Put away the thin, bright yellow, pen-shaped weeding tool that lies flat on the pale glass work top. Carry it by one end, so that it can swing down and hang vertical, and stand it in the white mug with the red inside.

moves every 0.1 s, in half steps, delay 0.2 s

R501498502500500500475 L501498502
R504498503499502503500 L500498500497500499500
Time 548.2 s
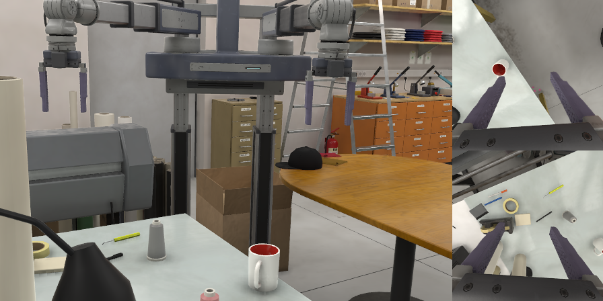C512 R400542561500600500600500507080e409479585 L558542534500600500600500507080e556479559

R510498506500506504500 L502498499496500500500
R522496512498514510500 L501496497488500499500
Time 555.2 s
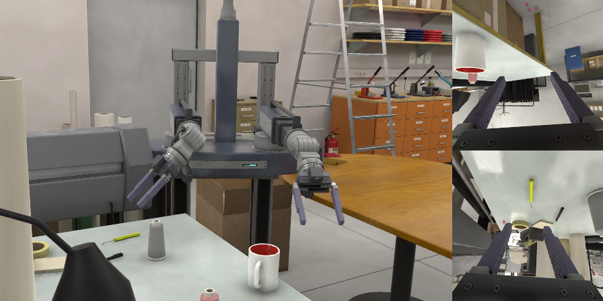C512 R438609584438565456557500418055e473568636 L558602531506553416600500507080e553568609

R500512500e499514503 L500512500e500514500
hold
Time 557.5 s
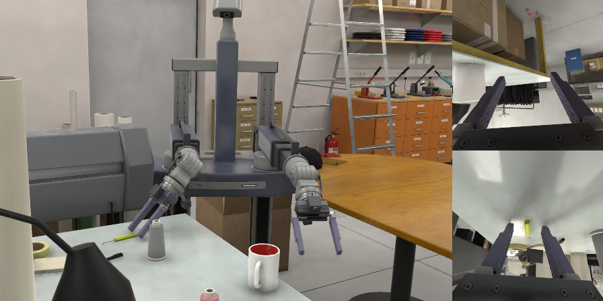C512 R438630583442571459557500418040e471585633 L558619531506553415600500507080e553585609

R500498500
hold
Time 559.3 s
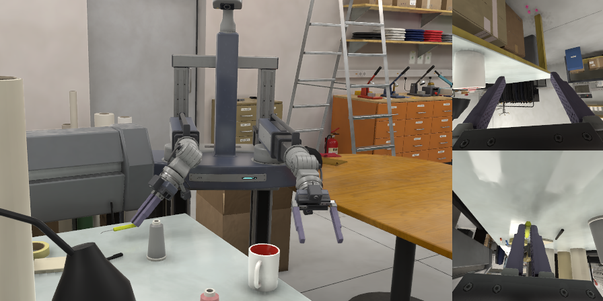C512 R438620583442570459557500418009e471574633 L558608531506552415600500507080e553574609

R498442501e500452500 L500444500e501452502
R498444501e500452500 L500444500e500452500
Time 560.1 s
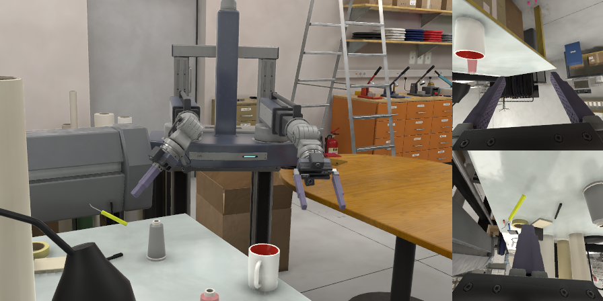C512 R438600583441570459557500418000e471556633 L558588531506552415600500507080e553556609

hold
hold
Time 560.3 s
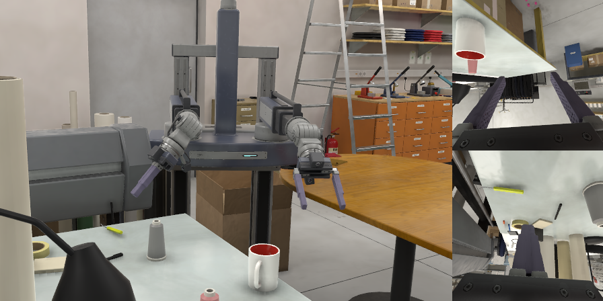C512 R438604583441570459557500418000e471560634 L558592531506552414600500507080e553560610

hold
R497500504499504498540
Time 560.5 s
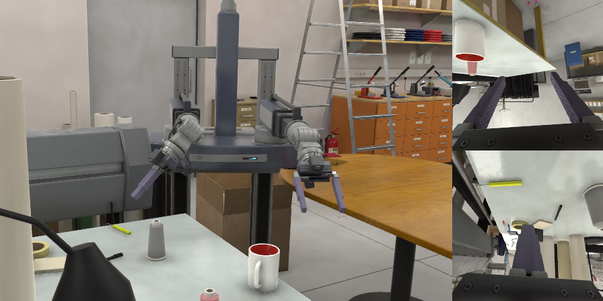C512 R438603583441569459557500418000e471560634 L558592531506551414600500507080e553560610

R495504507500510496540
R491508513501522493540
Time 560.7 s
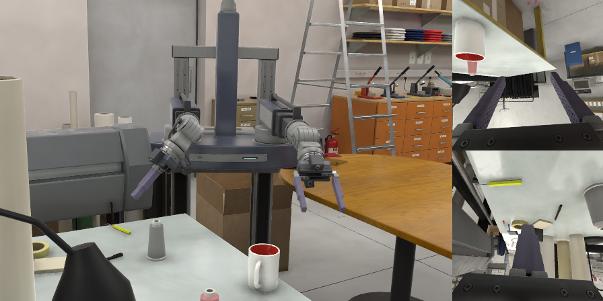C512 R438603583441569459557500418000e471560634 L558592531506551414600500507080e553560610

R489512519503530492540
R487514522502536490540
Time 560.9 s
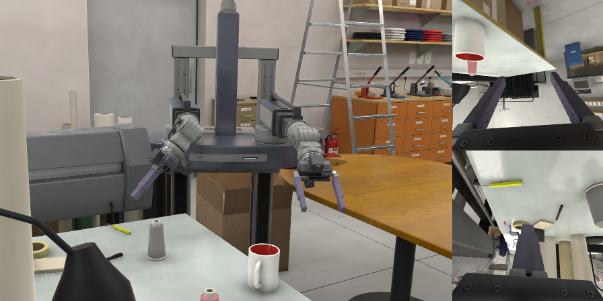C512 R437604584441571461554499416000e471560632 L558592531506551414600500507080e553560610

R488514524502538490540
R489512523502540490535
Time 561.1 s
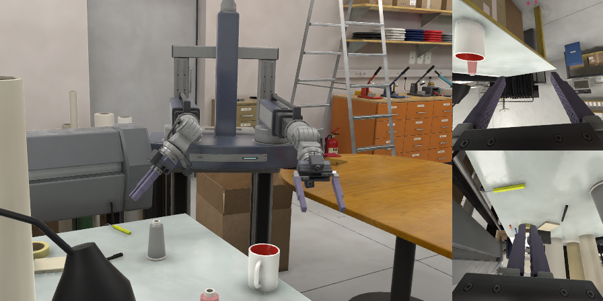C512 R436605586439573469544498410015e471560630 L558592531506551414600500507080e553560610

R491510522503540492500
R491508522502540495500
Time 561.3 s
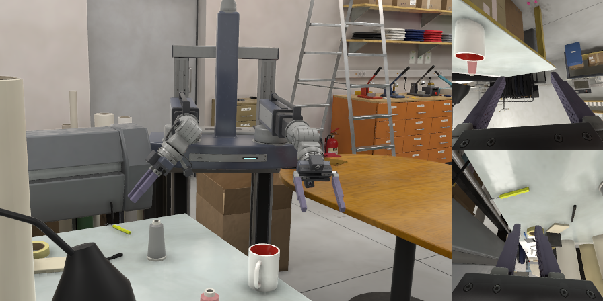C512 R435607589438576479528497404038e471560627 L558592531506551414600500507080e553560610

R493506521502540495500
R494504519502540495500
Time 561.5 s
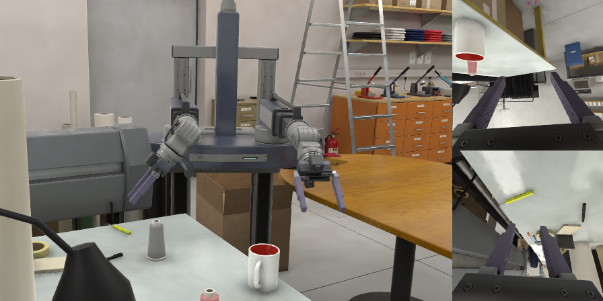C512 R434608590437577486518497402051e470560623 L558592531506551414600500507080e553560610

R496504518503542496500
R496500515502542499500
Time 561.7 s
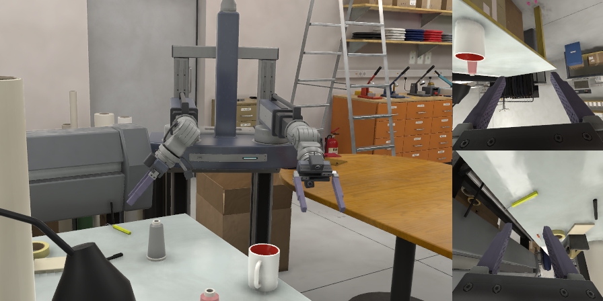C512 R433608592437578495504497400055e470560619 L558592531506551414600500507080e553560610

R498498510502540499500
R498498505503540501500
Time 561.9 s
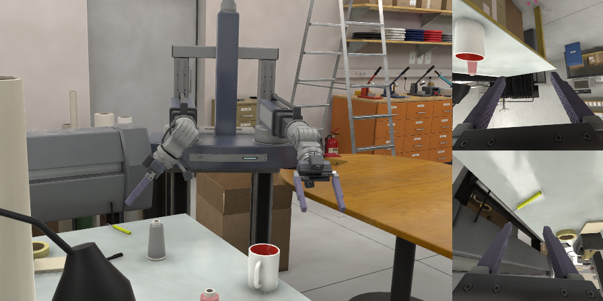C512 R433609594438579505490498401055e469560615 L558592531506551414600500507080e553560610

R497496499503540501500
R494494488504538503500
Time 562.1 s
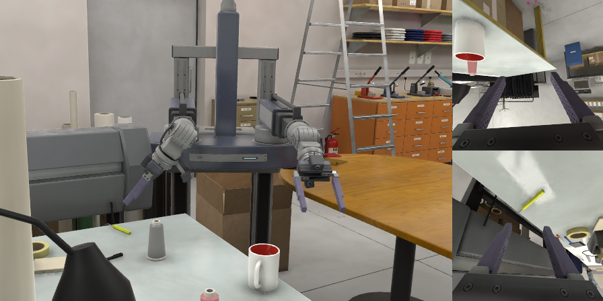C512 R433609595440579513476498403055e468560610 L558592531506551414600500507080e553560610

R493492477504536503500
R493492472504528503500
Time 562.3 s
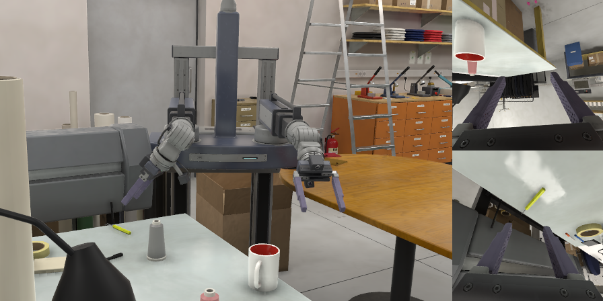C512 R433609595442578522463499407055e467560604 L558592531506551414600500507080e553560610

R494494474503518501500
R495496485501508502500
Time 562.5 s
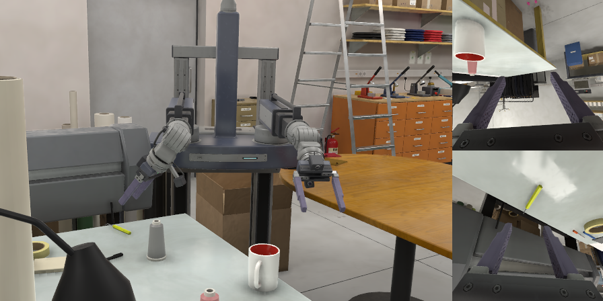C512 R432608591444577531451500413055e465560597 L558592531506551414600500507080e553560610

hold
R501498502500500500500
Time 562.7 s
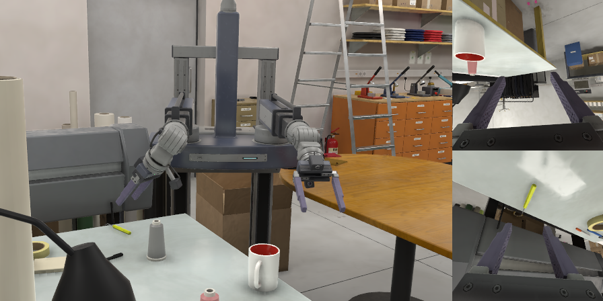C512 R431608589445577534448500415055e464560593 L558592531506551414600500507080e553560610

hold
hold
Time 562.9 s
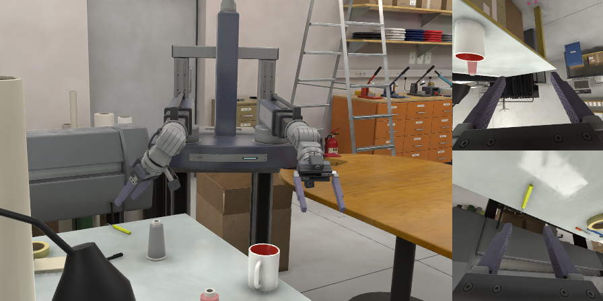C512 R431608589446577534447500415055e464560593 L558592531506551414600500507080e553560610

R500498500
hold
R500508500e500510500 L501508502e500510500
R500524500e500526500 L501524502e500526500
R500542500e498540501 L500542500e500540500
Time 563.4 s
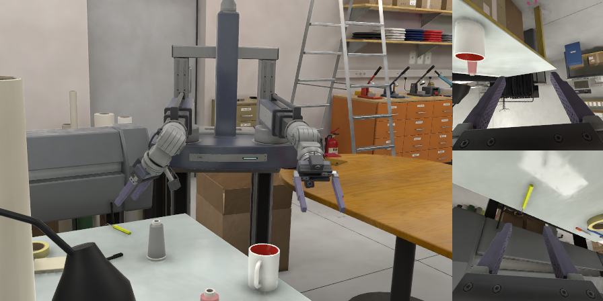C512 R431608589445577534447500415055e464560593 L558592531506551414600500507080e553560610

R500554500e496548502 L500554500e500548496
R498560501e494550505 L498560501e500550496
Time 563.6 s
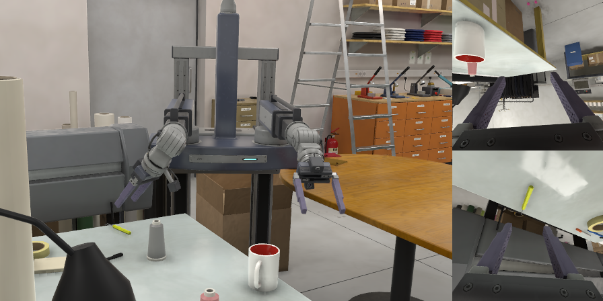C512 R431612589446577534447500415055e464564593 L558596531506551414600500507080e553564610

R499558503e496548504 L498558501e500548496
R501554502e499548503 L500552500e499548498
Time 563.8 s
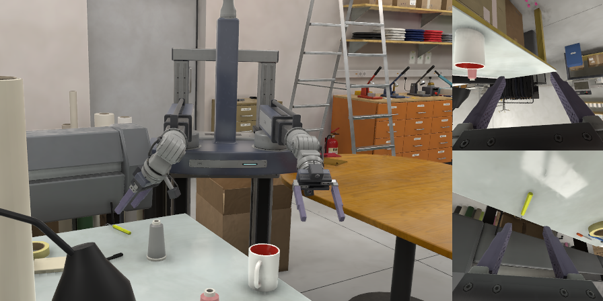C512 R431616589446577534447500415055e464569593 L558601531506552415600500507080e553569609

R500542500e505548497 L501540502e500548504
R500526500e504532496 L501524502e500532504
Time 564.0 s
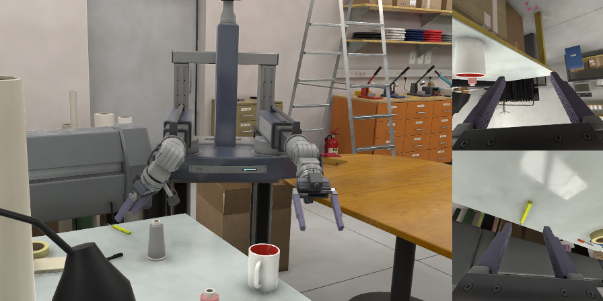C512 R431622589447578533447500415055e464574594 L558606531505553415600500507080e553574609

hold
hold
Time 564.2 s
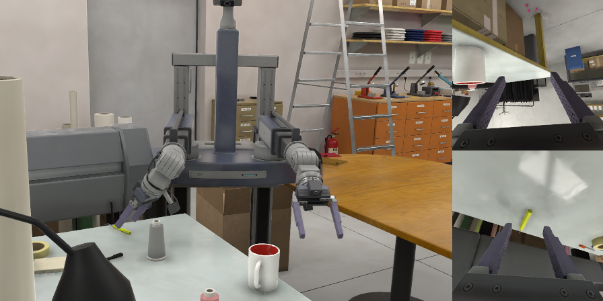C512 R431626589446577534447500415055e464578593 L558611531506551414600500507080e553578610

R501510502494500492460
R501524502489500483460
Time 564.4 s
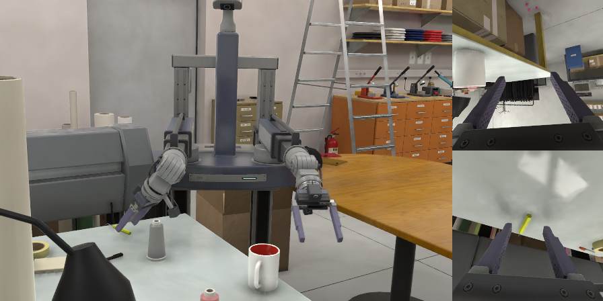C512 R431626589445577534447500415055e464578593 L558611531506551414600500507080e553578610

R501522502490500485460
hold
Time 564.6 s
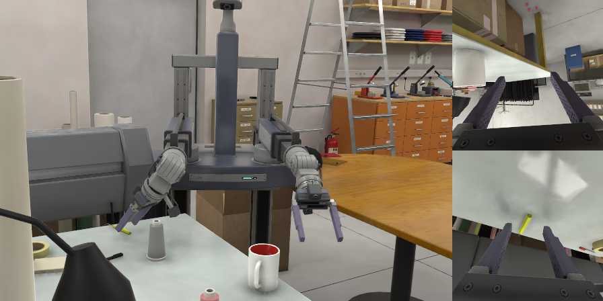C512 R431628589448579532447500415055e462578595 L558611531506551414600500507080e553578610

R500500500499500498460
R500498500500500500460
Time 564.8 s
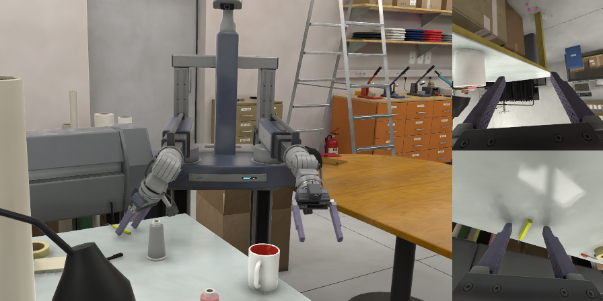C512 R431630589452582530447500415045e461578596 L558610531506551414600500507080e553578610

hold
hold
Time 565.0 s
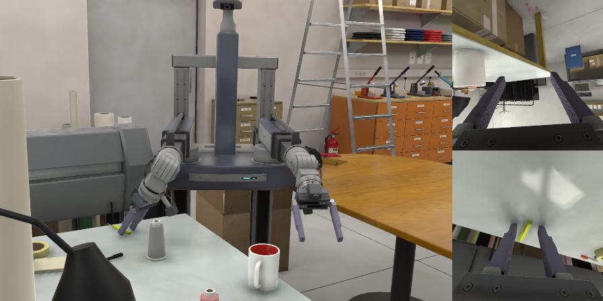C512 R431630589452583530447500415027e461578596 L558611531506551414600500507080e553578610

hold
hold
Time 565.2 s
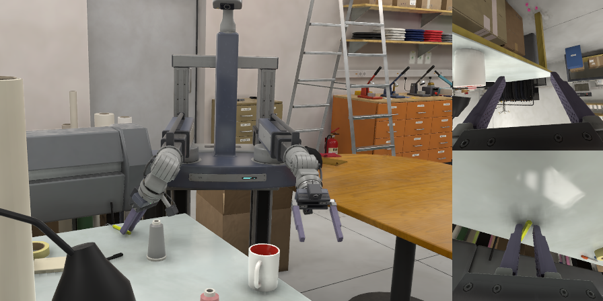C512 R431630589452583530447500415010e461578596 L558610531506551414600500507080e553578610

hold
R501496502 L500494500
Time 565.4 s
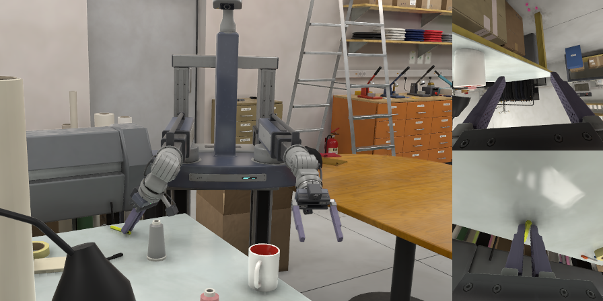C512 R431630589452583530447500415009e461578596 L558610531506551414600500507080e553578610

R501486502e500488500 L500486500e500488500
R500472500e500474500 L500472500e500474500
R500458500e499462498 L501458502e500462500
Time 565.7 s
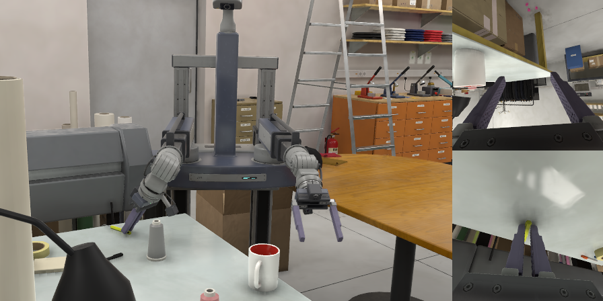C512 R431629589452583529447500415009e461577596 L558610531506551414600500507080e553577610

R498446501e501454497 L501446502e499454503
R499436503e504450496 L500436500e500450504
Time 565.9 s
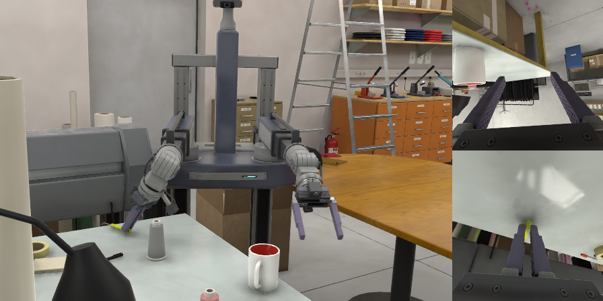C512 R431627589452583530447500415009e461574596 L558607531506551414600500507080e553574610

R501436502e504450496 L500436500e500450504
R500438500e504452496 L500440500e499452503
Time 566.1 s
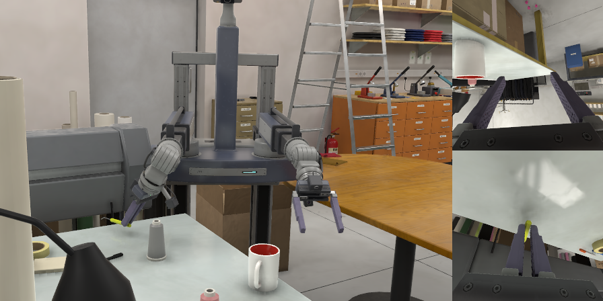C512 R431620589451582530447500415009e461569596 L558600531506550414600500507080e553569610

R500442500e501452497 L501444502e500452500
R500442500e501452497 L500444500e500452500
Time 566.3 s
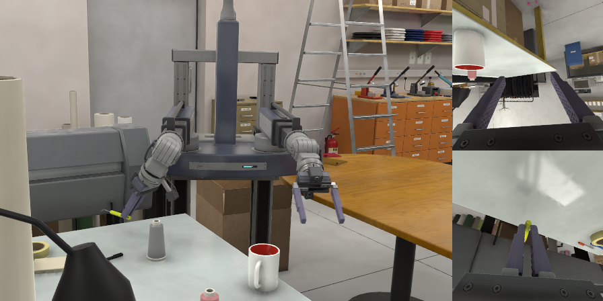C512 R431615589451581530447500415009e462564596 L558595531506550413600500507080e553564610

R500442500e501452497 L498444501e499452503
R500440500e501452497 L498442501e498452501
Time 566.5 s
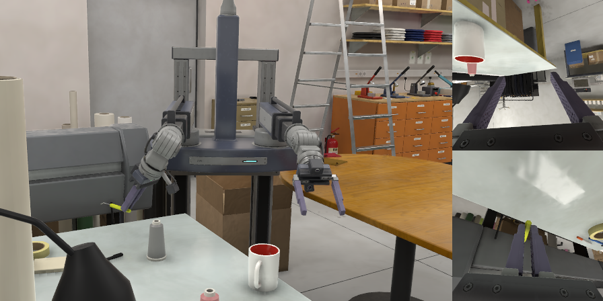C512 R431610589451582530447500415009e462559595 L558590531506550413600500507080e553559610

R500442500e499452498 L501444502e501452502
R501442502e500452500 L501446502e500452500
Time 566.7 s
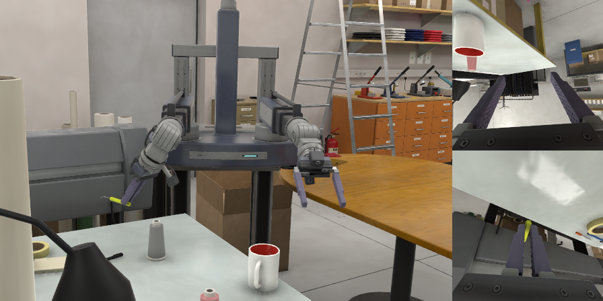C512 R431605589451581530447500415009e462554595 L558585531506550413600500507080e553554610

R501442502e500452500 L501444502e500452500
R498446501e498452501 L500448500e499452498
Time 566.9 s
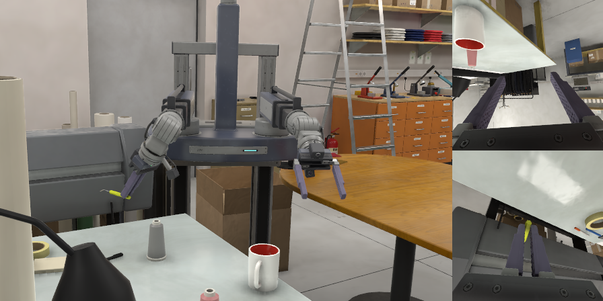C512 R431601589451582530447500415009e462549595 L558581531506550413600500507080e553549610

R498456501e493454504 L500458500e500454496
R500472500e495470503 L500474500e500470496
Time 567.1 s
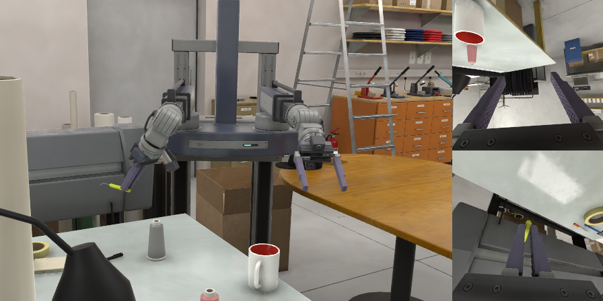C512 R431596589451582530447500415009e462544596 L558576531506550414600500507080e553544610

hold
hold
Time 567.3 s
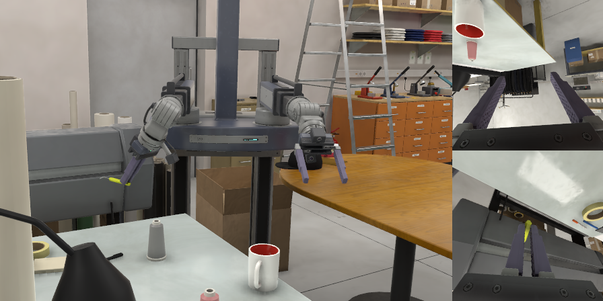C512 R431592589452583530447500415009e461540596 L558572531506551414600500507080e553540610

hold
hold
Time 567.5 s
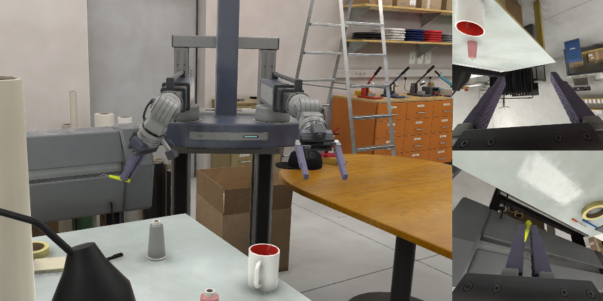C512 R431592589452583529447500415009e461540596 L558572531506552414600500507080e553540610

R507502501496500497500
R515508499491498496500
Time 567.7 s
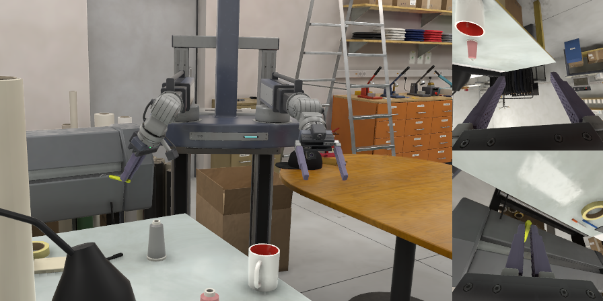C512 R431592589452583530447500415009e461540596 L558572531506551414600500507080e553540610

R530518494479498490500
R546524485470498486500
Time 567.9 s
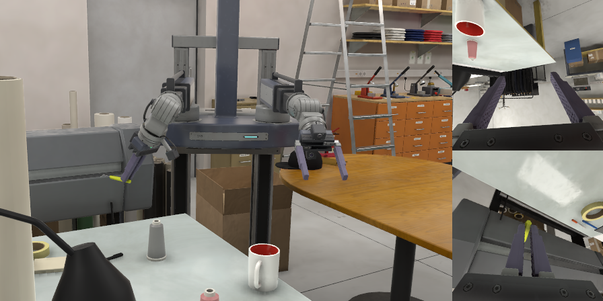C512 R433593589453585526448498415009e462540597 L558572531506551414600500507080e553540610

R559526479466498481500
R565524474465498480500
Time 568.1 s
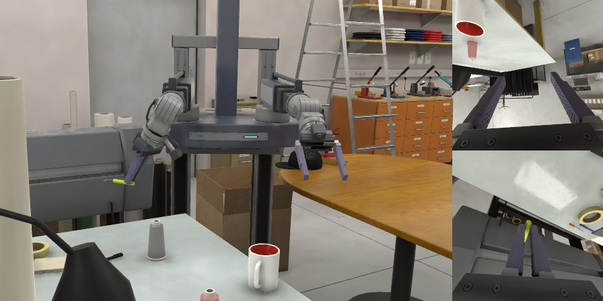C512 R438596587457589516448491415009e463540601 L558572531506551414600500507080e553540610

R569520468464498478500
R569514463466500477500
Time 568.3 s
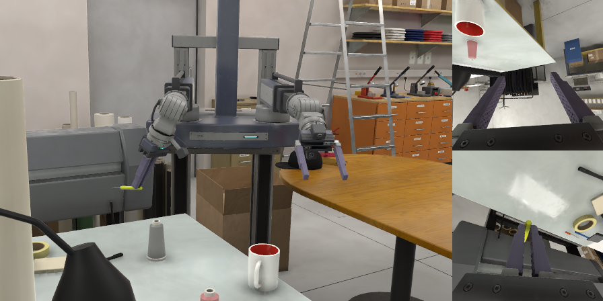C512 R443598585462592508448486416009e465540605 L558572531506551414600500507080e553540610

R572510457468502476500
R575504453469504475500
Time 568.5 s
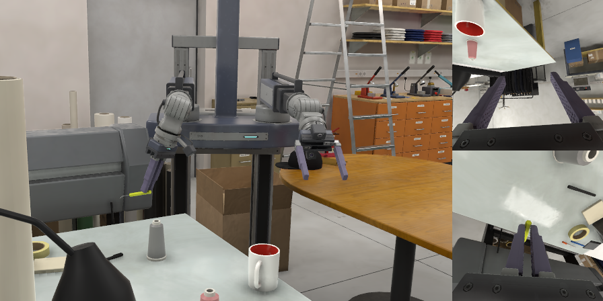C512 R451600580471595494446478418009e467540608 L558572531506551414600500507080e553540610

R577500448469504473500
R578494445469504473500
